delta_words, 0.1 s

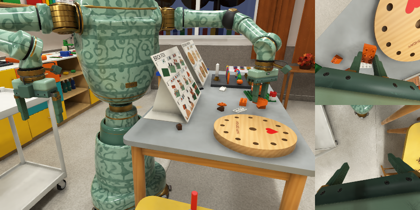R -361 259 596, 0 100 1, 98 0 -19, 110. L 410 282 812, 0 100 0, -93 0 -36, 30. Base. Camera 1110, -1 35 94, 100 1 0

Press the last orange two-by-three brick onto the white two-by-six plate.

R right 0 L left 20 up 12 away 6 cw 14 close 30 B500500500
